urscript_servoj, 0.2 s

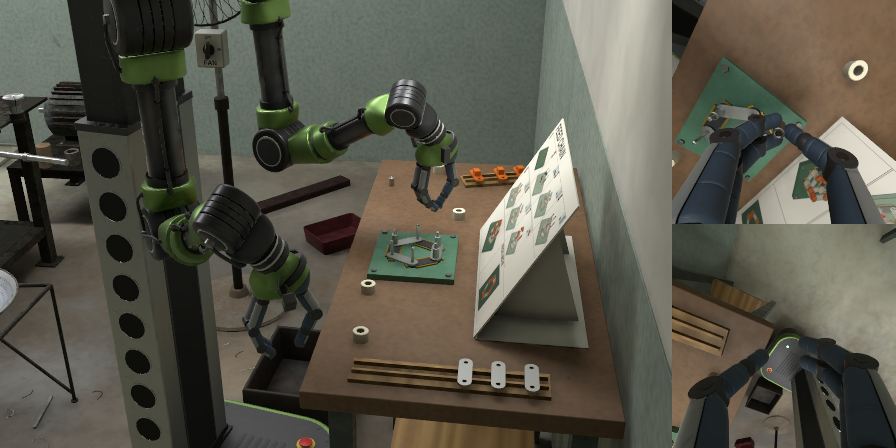R joints 43 -6 128 43 -110 116, 360 -386 97, 0 0 -100, -77 -64 0, 33, tips 0 -26 145, 12 24 146, -12 24 146. L joints -14 -3 124 -33 -95 -133, 452 193 92, 1 0 -100, 72 70 1, 0, tips 0 8 145, 12 -11 147, -12 -8 146. Torso joints 656. Base. Camera 825 -1350 820, -32 84 -44, 94 35 -3
servoj([0.7513, -0.1107, 2.2413, 0.7440, -1.9145, 2.0315]) # right
rq_move(189) # right
set_thumb([0.000, -0.026, 0.145]) # right
set_index([0.012, 0.024, 0.146]) # right
set_middle([-0.012, 0.024, 0.146]) # right
servoj([-0.2393, -0.0600, 2.1718, -0.5836, -1.6649, -2.3230]) # left
rq_move(255) # left
set_thumb([0.000, 0.008, 0.145]) # left
set_index([0.012, -0.011, 0.147]) # left
set_middle([-0.012, -0.008, 0.146]) # left
set_torso([0.656])
set_base([0.000, 0.000, 0.0000])

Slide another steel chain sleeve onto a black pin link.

rq_move(190) # right
set_thumb([0.000, -0.025, 0.145]) # right
servoj([-0.3684, -0.0857, 2.1827, -0.6306, -1.7216, -2.2211]) # left
set_thumb([0.000, 0.004, 0.144]) # left
set_index([0.012, -0.005, 0.146]) # left
set_middle([-0.012, -0.006, 0.145]) # left
set_base([0.000, 0.000, -0.0001])
